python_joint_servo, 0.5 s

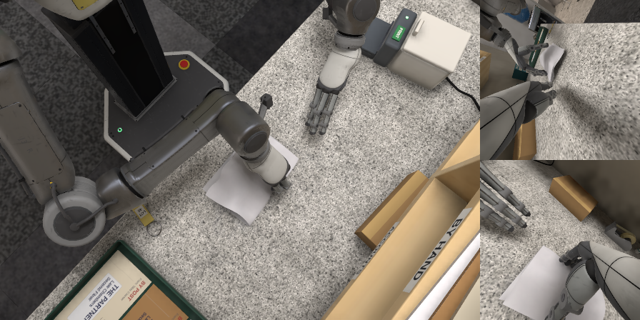R joints 41 31 -65 113 31 -91 75, 523 -49 42, -30 -2 -95, 95 6 -31, 104, tips 9 -10 133, 25 111 135, 6 113 135, -11 113 131. L joints 58 65 -105 110 -2 -13 28, 562 204 37, 48 7 -87, -3 100 6, 38, tips 31 -105 101, 28 -152 108, 5 -165 110, -19 -157 105. Torso joints 850. Camera 623 -233 953, -15 17 -97, 75 66 -1
right.servo_j([0.709, 0.534, -1.143, 1.978, 0.533, -1.596, 1.315])
right.gripper.move(0.104)
right.move_thumb(0.009, -0.010, 0.133)
right.move_index(0.025, 0.111, 0.135)
right.move_middle(0.006, 0.113, 0.135)
right.move_ring(-0.011, 0.113, 0.131)
left.servo_j([1.019, 1.142, -1.824, 1.928, -0.029, -0.225, 0.487])
left.gripper.move(0.038)
left.move_thumb(0.031, -0.105, 0.101)
left.move_index(0.028, -0.152, 0.108)
left.move_middle(0.005, -0.165, 0.110)
left.move_ring(-0.019, -0.157, 0.105)
torso.move(0.850)

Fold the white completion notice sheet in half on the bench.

right.servo_j([0.715, 0.540, -1.131, 2.006, 0.546, -1.622, 1.320])
right.move_index(0.025, 0.112, 0.135)
right.move_middle(0.007, 0.114, 0.135)
right.move_ring(-0.011, 0.112, 0.131)
left.move_thumb(0.030, -0.105, 0.101)
left.move_index(0.029, -0.155, 0.105)
left.move_middle(0.005, -0.166, 0.110)
